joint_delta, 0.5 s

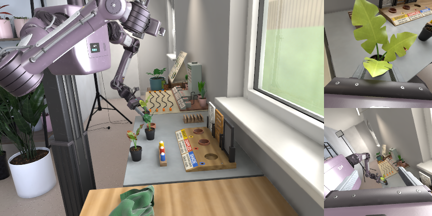R joints 40 58 -17 112 -61 56 -97, 404 -103 562, -21 97 -7, 91 17 -38, 110. L joints -2 78 -111 94 71 3 -113, 164 410 55, 75 -20 -63, -25 -97 0, 55. Torso joints 940. Base. Camera 700 -906 522, -29 91 -30, 96 29 -5

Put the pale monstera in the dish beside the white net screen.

R499500501501500500500500 L592586568653330472433497
